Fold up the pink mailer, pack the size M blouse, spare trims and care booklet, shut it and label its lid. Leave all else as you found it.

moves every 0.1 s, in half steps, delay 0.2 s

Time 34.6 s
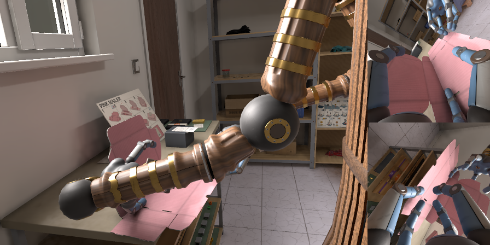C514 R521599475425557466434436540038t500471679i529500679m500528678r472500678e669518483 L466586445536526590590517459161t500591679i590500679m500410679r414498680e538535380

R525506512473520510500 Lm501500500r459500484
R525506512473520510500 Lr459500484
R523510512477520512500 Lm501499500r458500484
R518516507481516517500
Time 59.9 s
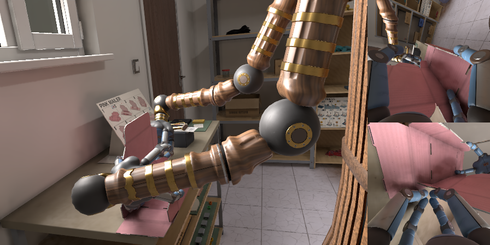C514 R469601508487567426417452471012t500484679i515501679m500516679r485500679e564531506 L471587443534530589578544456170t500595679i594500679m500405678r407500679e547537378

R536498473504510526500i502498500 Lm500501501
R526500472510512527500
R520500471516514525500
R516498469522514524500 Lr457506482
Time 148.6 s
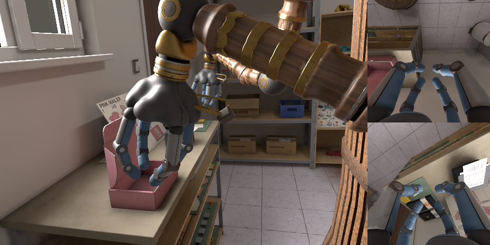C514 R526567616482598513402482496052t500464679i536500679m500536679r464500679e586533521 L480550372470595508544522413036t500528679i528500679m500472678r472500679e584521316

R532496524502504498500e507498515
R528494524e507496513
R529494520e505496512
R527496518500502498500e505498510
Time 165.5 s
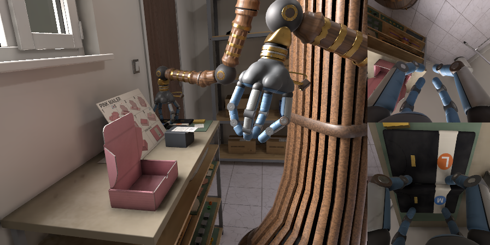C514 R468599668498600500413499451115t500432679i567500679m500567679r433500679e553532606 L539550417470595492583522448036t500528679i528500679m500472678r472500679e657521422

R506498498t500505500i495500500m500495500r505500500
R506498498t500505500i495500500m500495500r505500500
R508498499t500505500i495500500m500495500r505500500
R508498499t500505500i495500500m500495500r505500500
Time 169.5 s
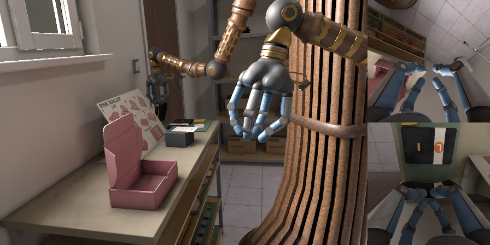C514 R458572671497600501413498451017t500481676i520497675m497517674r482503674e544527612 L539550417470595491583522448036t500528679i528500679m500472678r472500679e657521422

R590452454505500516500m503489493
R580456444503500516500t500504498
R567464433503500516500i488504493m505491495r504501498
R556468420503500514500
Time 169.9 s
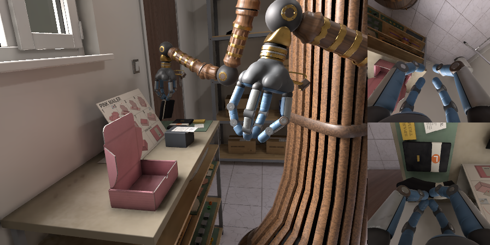C514 R474563663485599505413490451008t500487672i519495674m495515673r489499670e562535599 L539550417470595491583522448036t500528679i528500679m500472678r472500679e657521422

R551470411503500514500
R541474407503500514500i489505494
R529480404503500512500
R515486401501500510500t500499500i493505496m505494496r501500500
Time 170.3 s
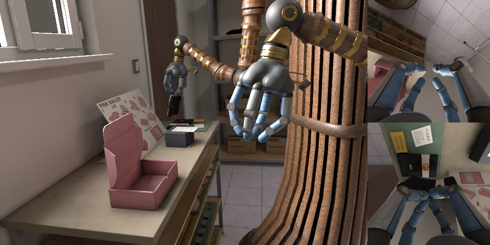C514 R485556645474596508415481451009t500487672i517495674m495515673r489500670e580539585 L539551417470595492583522448036t500528679i528500679m500472678r472500679e657521422

R504492398t500493504i502505501m505502501r492500505
R496496397498500504500t500490505i507506503m505507503r487500506
R490498397t500493504i503505502m504503502r492500505e530496472
R490498397498498502500t500504498i492502496m502492496r505500497e524496478
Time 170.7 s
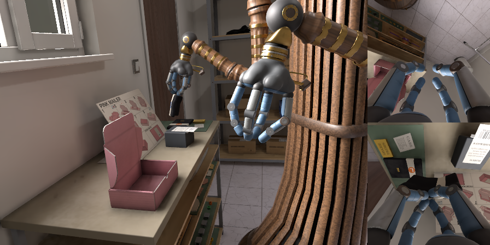C514 R487553623468594510416476451015t500483674i518496674m497518675r486500673e592539576 L539551416470595492583522448036t500528679i528500679m500472678r472500679e657521422

R492498397498498502500t500512494i484500491m501484491r516500491e523498484
R492498397t500497502i505500503m500505503r495500503
R494500397500500502500t500496505i507500507m500507507r493500507
R494500397t500495505
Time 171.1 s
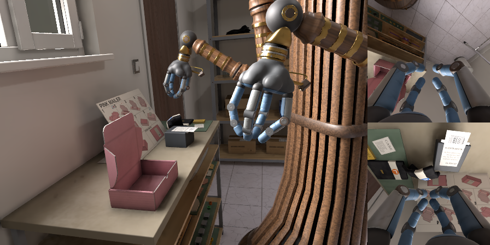C514 R484552600466594509417475450006t500486673i512499671m500511671r489499671e596538572 L539551416470595492583522448036t500528679i528500679m500472678r472500679e657521422

R496500397498498502500t500501502i501500503m500500503r500500503
R495502399t500501499i498500499m500498499r502500499
R498502422498500502500t500508496i489500494m500489494r511500494
R499500466t500501500i499500500m500499500r501500500
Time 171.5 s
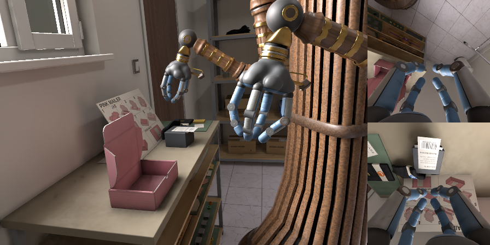C514 R483552577465593509417474450019t500480679i521500679m500519679r480500679e597538572 L539551416470595492583522448036t500528679i528500679m500472678r472500679e657521422

R500500496t500504498i493500497m500493497r507500497
Rt500507496i489500494m500488494r511500494
R502500502500500500500t500511494i484500491m500483490r516500490
Rt500508496i489500493m500488493r512501493
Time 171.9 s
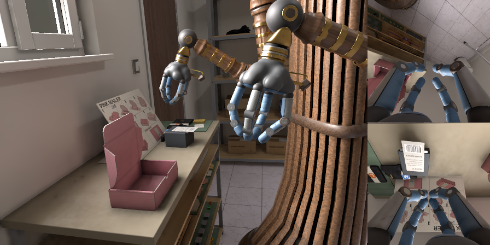C514 R482553569465593509417474451009t500485677i514500676m500513676r486500676e597538572 L539551416470595492583522448036t500528679i528500679m500472678r472500679e657521422

Rt500502499i496501498m500495497r505501497e497502512
Rt500494504i508501505m500508504r493501504
Rr492500504e495502516
R502498504i506500504
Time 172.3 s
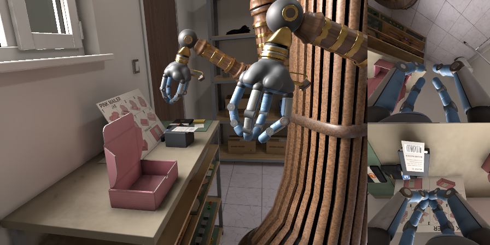C514 R482553569465593510417474451003t500487675i511499675m500510675r489499675e597538574 L539551416470595492583522448036t500528679i528500679m500472678r472500679e657521422

Rr497500502e495500516
hold
Re495500514
R511504519500502502500t500495500i505500500m500505501r495501500
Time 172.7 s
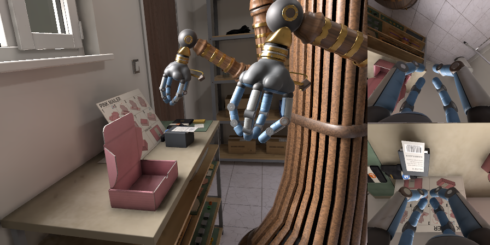C514 R482553569465593509417474451015t500482679i518500679m500517678r482499679e596538577 L539551416470595492583522448036t500528679i528500679m500472678r472500679e657521422

R530514550502502506500t500490500i510500500m500511501r490500500
R548520578503502510500t500485500i515500500m500516500r485500500e598484507
R556522586503504512500t500483500i518500500m500518500r482500500e606478526
R554522586505504512500m500514500e604470536
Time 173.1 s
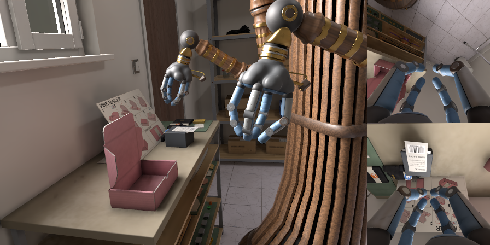C514 R486555576462592511417472451028t500475679i524500679m500524679r476500679e608536578 L538551416470595492583522448036t500528679i528500679m500472678r472500679e657521422

R552524586505504510500t500493500e602464536
R550532580505504512500e606456536
R547544572507502519500e616444535
R542556559508502523500e618434533
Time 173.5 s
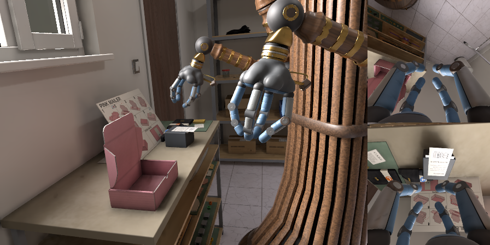C514 R497560594455588514419466452059t500461679i539500679m500539679r461500679e631529586 L539551416470595492583522448036t500528679i528500679m500472678r472500679e657521422

R539570547508502527500e607432518
R529578536510500529500e586442500
R516580525510500527500e554460498
R501576516506500523500e523482494
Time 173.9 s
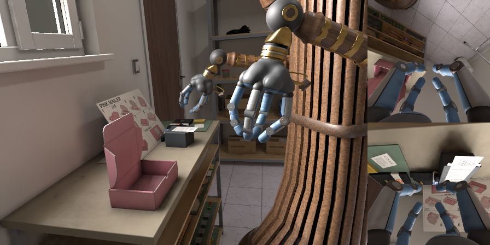C514 R505573607441578520425456451060t500460679i540500679m500540679r461500679e652516590 L539551416470595492583522448036t500528679i528500679m500472678r472500679e657521422

R485574509505500518500e497502492
R474570504505500516500e480516495
R468568502505500514500e470524498
R474558500503500510500e471524492
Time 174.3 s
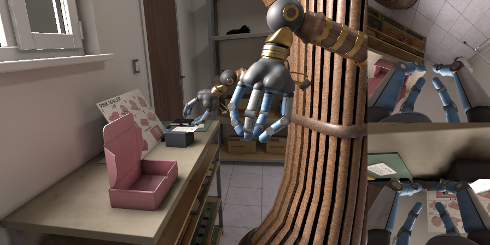C514 R504588611430567524432447448060t500460679i540500679m500540679r461500679e653515589 L539550416470595492583522448036t500528679i528500679m500472678r472500679e657521422

R486532499502500506500
hold
hold
hold
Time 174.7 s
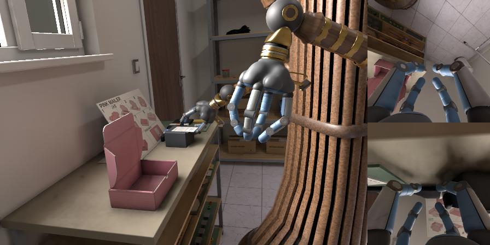C514 R500598611425561526436444447059t500460679i540500679m499539679r461500679e649518587 L539551416470595492583522448036t500528679i528500679m500472678r472500679e657521422

R498500500
R496502500m502501500
R494502500
R496502500m502502501
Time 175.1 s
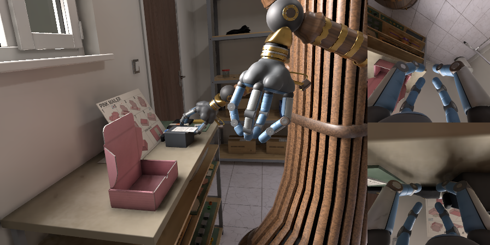C514 R499598611425561526436444447058t500460679i540500679m499538678r461500679e649518587 L539550416470595492583522448036t500528679i528500679m500472678r472500679e657521422

Rm502503501
Rm502504501
hold
R496504502t500497500i503500500m503508501r497500500
R488508505502496502500m503509502
R479510509504494506500m503509502r497500500
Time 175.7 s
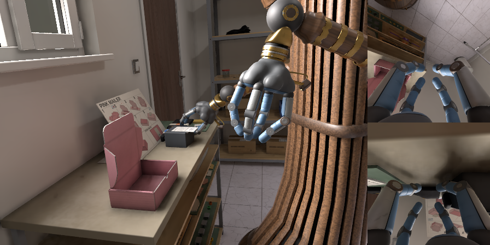C514 R499598611425561525436444447058t500460679i540500679m499538678r461500679e649518588 L539550416470595492583522448036t500528679i528500679m500472678r472500679e657521422

R475512508504494506500m504510502
R473512506502494504500m504510502
R471510506502496502500
R469508506m506511503
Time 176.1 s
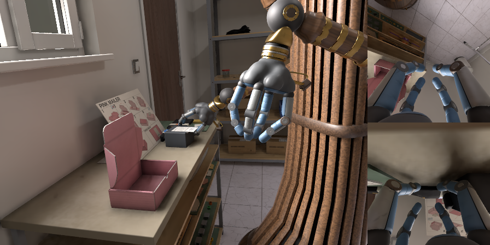C514 R496599613421557523441442444063t500457679i542500679m498540678r457500679e646520590 L539550416470595492582522448036t500528679i528500679m500472678r472500679e657521422

R470506502
R474506502m508510503
R476504502m509509503
R476504500m509508502
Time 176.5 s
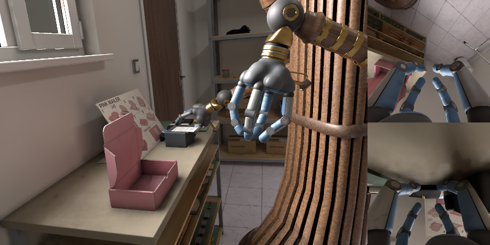C514 R491600614420556522443440443065t500457679i542500679m497542679r457500679e643522592 L539550417470595492582522448036t500528679i528500679m500472678r472500679e657521422

R478502498m508507501
R482498501i500501500m508506501
R484494501m507505501
R484490501i500502500
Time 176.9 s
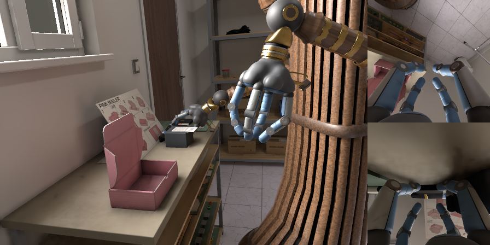C514 R487600615420556522443441443068t500457679i543499679m500545680r457500679e640524594 L539550416470595492583522448036t500528679i528500679m500472678r472500679e657521422

R486488501m504504501
R486486501i499503500m502503500
R490484501m501501500
R492484501
